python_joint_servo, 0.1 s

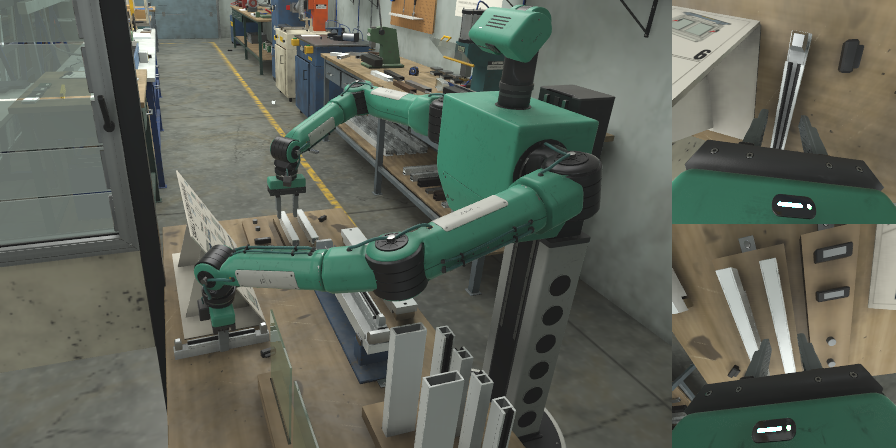R joints 87 75 -103 110 -96 75 -54, 499 -435 890, 0 0 -100, 100 1 0, 40. L joints 77 11 -92 49 92 -71 39, 754 50 831, 1 -19 -98, -4 98 -19, 46. Torso joints 648. Base. Camera 800 1012 1577, -27 -86 -44, -96 29 2
right.servo_j([1.520, 1.300, -1.801, 1.920, -1.684, 1.308, -0.941])
right.gripper.move(0.040)
left.servo_j([1.344, 0.187, -1.613, 0.855, 1.608, -1.233, 0.689])
left.gripper.move(0.046)
torso.move(0.648)
base.move(0.000, 0.000, 0.000)

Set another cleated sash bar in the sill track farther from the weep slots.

left.servo_j([1.345, 0.186, -1.613, 0.852, 1.610, -1.236, 0.686])
left.gripper.move(0.012)
